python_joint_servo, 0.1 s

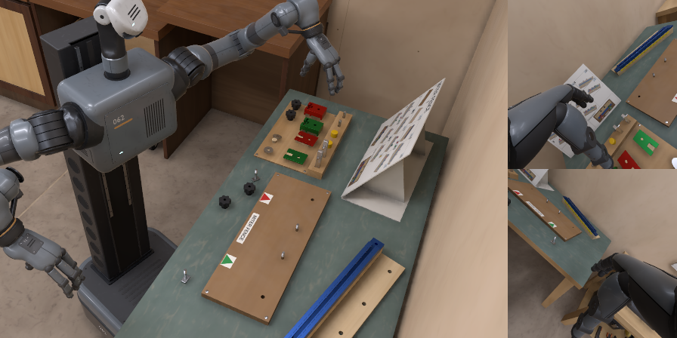R joints -49 63 69 139 103 -77 -9, 339 -420 183, 0 0 -100, 91 42 0, 96, tips 17 -13 122, 29 106 123, 6 107 125, -18 107 121. L joints -22 72 64 127 90 -97 17, 379 473 286, 0 0 -100, -100 0 0, 96, tips 17 13 122, 29 -106 123, 6 -107 125, -13 -40 71. Torso joints 626. Camera 1068 -648 1179, -45 55 -70, 74 67 6
right.servo_j([-0.857, 1.104, 1.202, 2.427, 1.799, -1.344, -0.154])
right.gripper.move(0.096)
right.move_thumb(0.017, -0.013, 0.122)
right.move_index(0.029, 0.106, 0.123)
right.move_middle(0.006, 0.107, 0.125)
right.move_ring(-0.018, 0.107, 0.121)
left.servo_j([-0.388, 1.263, 1.110, 2.218, 1.566, -1.697, 0.304])
left.gripper.move(0.096)
left.move_thumb(0.017, 0.013, 0.122)
left.move_index(0.029, -0.106, 0.123)
left.move_middle(0.006, -0.107, 0.125)
left.move_ring(-0.013, -0.040, 0.071)
torso.move(0.626)

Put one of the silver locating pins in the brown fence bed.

right.servo_j([-0.857, 1.104, 1.202, 2.429, 1.799, -1.344, -0.153])
right.move_index(0.029, 0.106, 0.124)
left.servo_j([-0.386, 1.258, 1.112, 2.192, 1.567, -1.700, 0.268])
left.move_thumb(0.017, 0.007, 0.124)
left.move_index(0.028, -0.100, 0.124)
left.move_middle(0.006, -0.101, 0.125)
left.move_ring(-0.013, -0.040, 0.066)
